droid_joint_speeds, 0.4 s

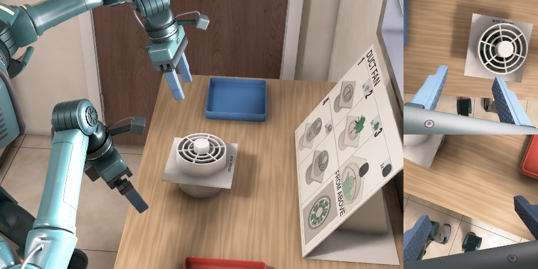R joints 71 42 -56 133 -107 101 52, 389 -112 145, 35 20 -91, 49 -87 0, 110. L joints 100 40 -77 105 -91 97 54, 480 141 216, 29 -5 -95, -20 -98 -1, 60. Torso joints 371. Base. Camera 546 -974 941, -2 79 -61, 100 3 1

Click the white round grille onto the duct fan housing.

done
